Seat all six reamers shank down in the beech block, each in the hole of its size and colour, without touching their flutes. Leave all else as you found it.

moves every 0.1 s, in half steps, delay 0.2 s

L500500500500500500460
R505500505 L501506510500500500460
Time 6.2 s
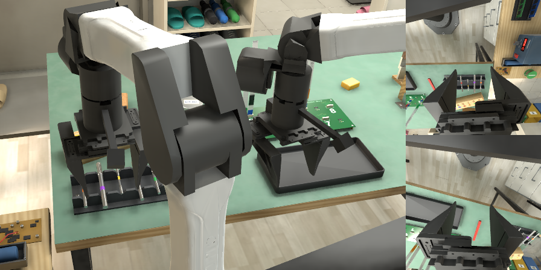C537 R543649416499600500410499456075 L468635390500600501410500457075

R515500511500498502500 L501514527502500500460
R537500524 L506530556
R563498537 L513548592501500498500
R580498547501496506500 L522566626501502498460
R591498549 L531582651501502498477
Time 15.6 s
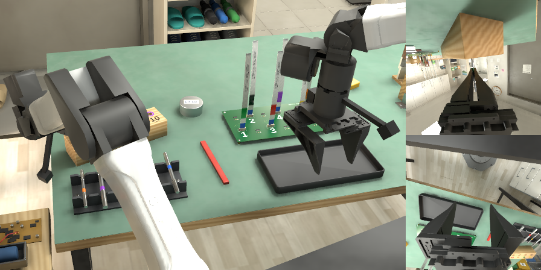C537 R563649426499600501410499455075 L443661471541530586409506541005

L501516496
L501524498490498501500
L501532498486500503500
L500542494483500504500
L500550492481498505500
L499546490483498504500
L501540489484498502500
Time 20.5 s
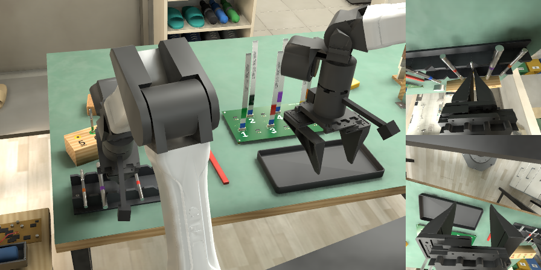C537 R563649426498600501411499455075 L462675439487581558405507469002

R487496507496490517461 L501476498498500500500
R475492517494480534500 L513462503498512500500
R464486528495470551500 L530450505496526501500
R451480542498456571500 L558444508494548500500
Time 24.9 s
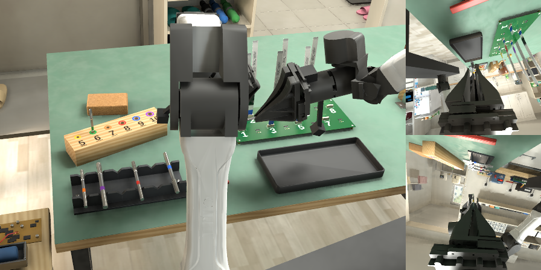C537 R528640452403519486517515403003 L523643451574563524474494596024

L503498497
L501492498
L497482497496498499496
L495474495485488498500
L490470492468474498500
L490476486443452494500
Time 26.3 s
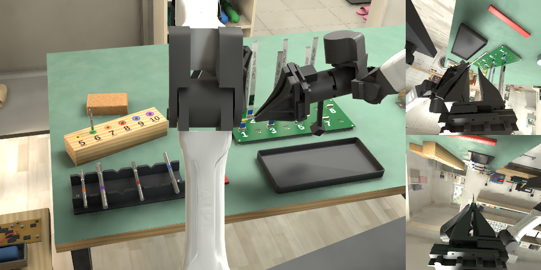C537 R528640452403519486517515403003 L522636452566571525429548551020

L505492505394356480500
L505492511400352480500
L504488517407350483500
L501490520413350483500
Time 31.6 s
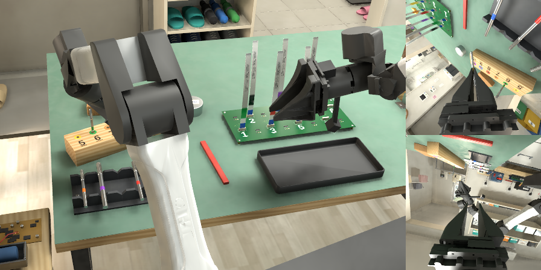C537 R536638454403519486517515403024 L470648461531564570444572459002

L365502537576550604500
L371502535570546604500
L389504533559538594500
L409504532550530582500
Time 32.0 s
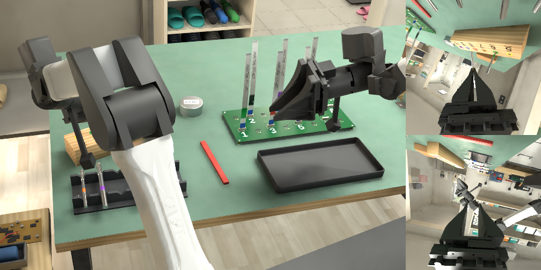C537 R536638454403519486517515403024 L450650464524550583413549496002

L439510526538522560500
L462514520527516543500
L479512516
L490508511
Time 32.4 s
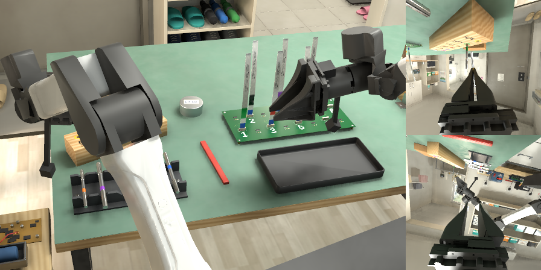C537 R536638454403519486517515403024 L437653467519540590402515514002

hold
hold
hold
hold
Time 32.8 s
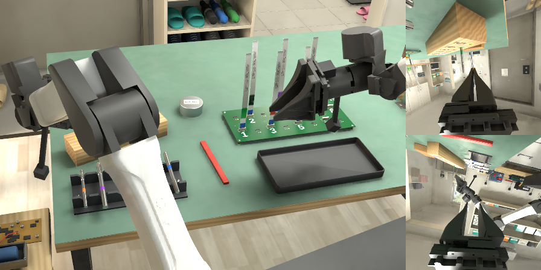C537 R536638454403519486517515403024 L435655468519537591402507518002

L501504504
L503508503
L502516501
L504520501
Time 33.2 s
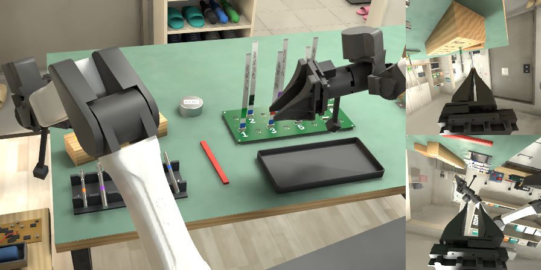C537 R536638454403519486517515403024 L435655468519537591402506518002

L504522501
L503520503
L503516505
L504512507
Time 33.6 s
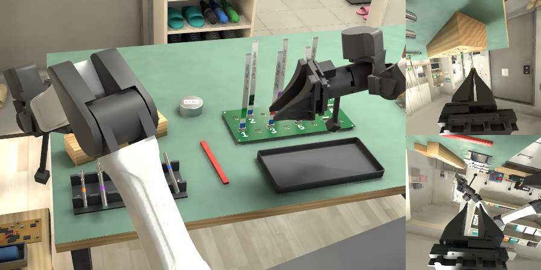C537 R536638454403519486517515403024 L436658468519537591402507518002

L503512505
hold
hold
L500506502
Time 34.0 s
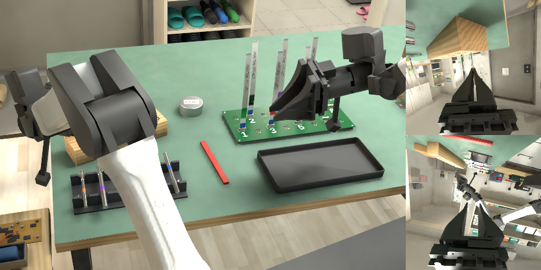C537 R536638454403519486517515403024 L436659468520536591402506519002

hold
hold
L502508500500500500509
L504510499
L502514493496500499509
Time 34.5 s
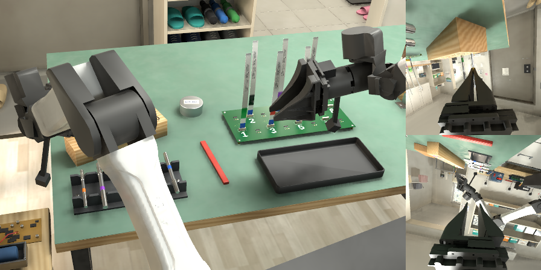C537 R536638454403519486517515403024 L436659468519536591402505519002

L503518487493500498509
L501522479490498494509
L501524473488498493500
L503524472488498493509
L503524472487498491500
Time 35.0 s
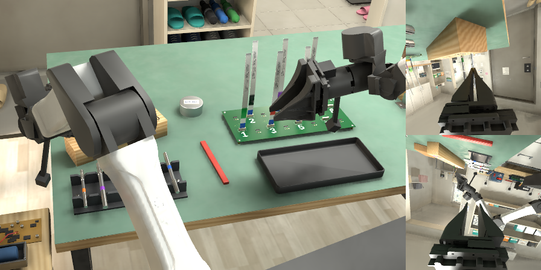C537 R536638454403519486517515403024 L436660468519535592402505519003

L504524476487498491509
L505520480488498493509
hold
L506512490
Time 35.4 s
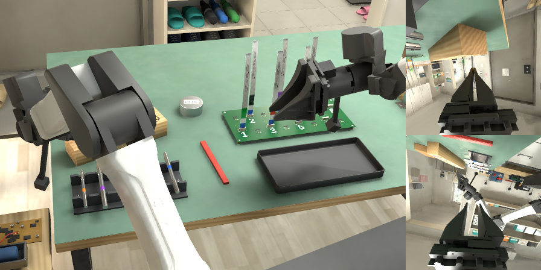C537 R536638454403519486517515403024 L435661466519537591402506518004

hold
L506516492495500495500
L506520492495500497500
L505526497
L506532499498500499500
L504538499
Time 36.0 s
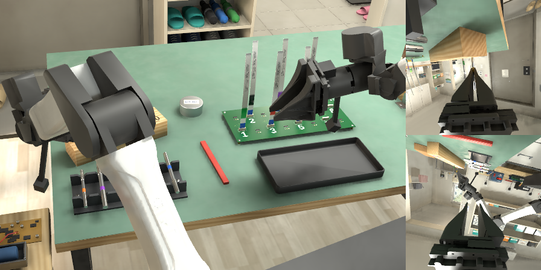C537 R536638454403519486517515403024 L435661466519537591402507518003

L501540498
L501534498496498501500
L501528498496498501509
hold
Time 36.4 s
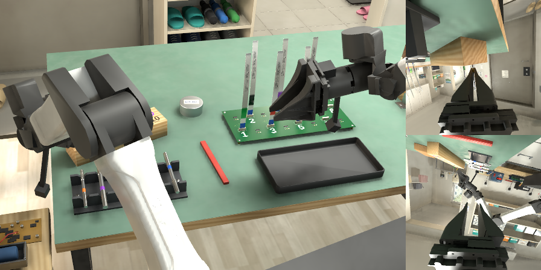C537 R536638454403519486517515403024 L436666466520538590402507518004

L500518498
hold
hold
hold
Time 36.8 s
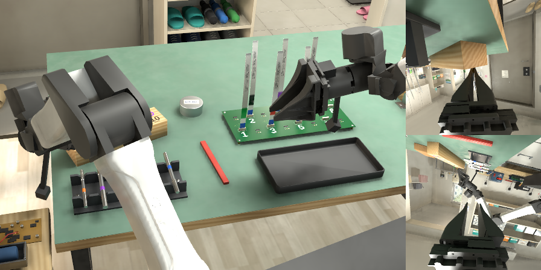C537 R536638454403519486517515403024 L436667466519538591402506518004

hold
L501510498496500499490
L502506500496500499522
hold
hold
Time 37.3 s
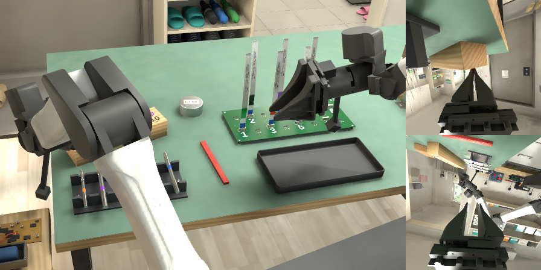C537 R536638454403519486517515403024 L436667466519538591402506518007

hold
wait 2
L498500492496498499500
L497492482493496498496
L498484469483492496500
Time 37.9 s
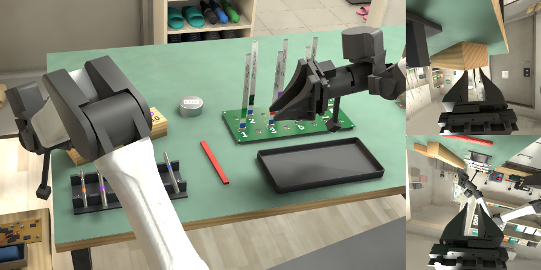C537 R536638454403519486517515403024 L436667466520538590402507518025

L505480455469484491500
L511488437447474485500
L520504416424466476500
L527524396402460474500
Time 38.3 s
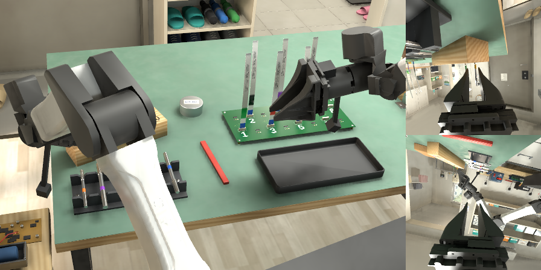C537 R536638454403519486517515403024 L436663463517543589402509515021

L539542378385456472500
L549550361374458475500
L552552348369462480500
L554546341370468486500
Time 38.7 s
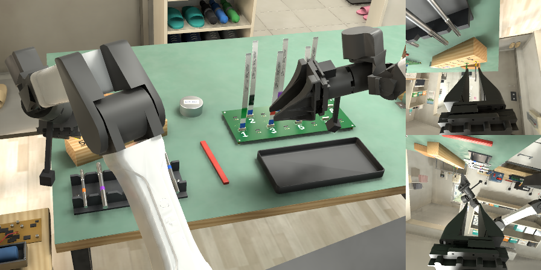C537 R536638454403519486517515403024 L437661457508569572402517495021

L552534342376474493500
L548526358392480497500
L540522376409486501500
L529522404434490500500
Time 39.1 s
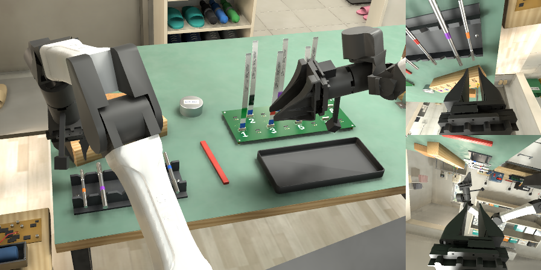C537 R536638454403519486517515403024 L442667443504595531405513473021

L519520431455494501500
hold
hold
hold
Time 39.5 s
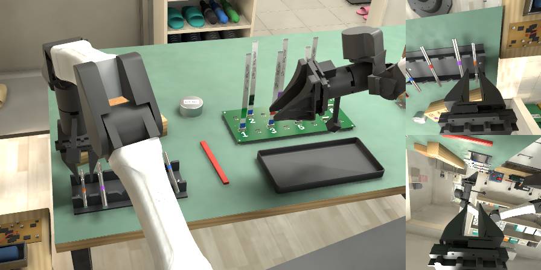C537 R536638454403519486517515403024 L446670431504600500406504467021

hold
L497510497
L496514499499498502500
L494522500
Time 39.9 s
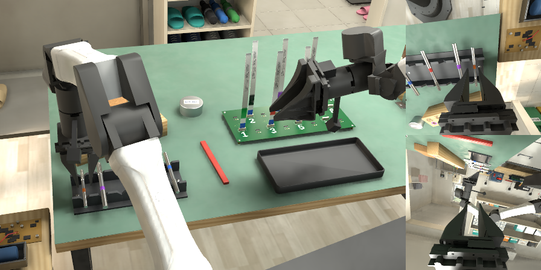C537 R536638454403519486517515403024 L446670430503600497406502466021

L492526500
L490528502
L490526502503500503500
hold
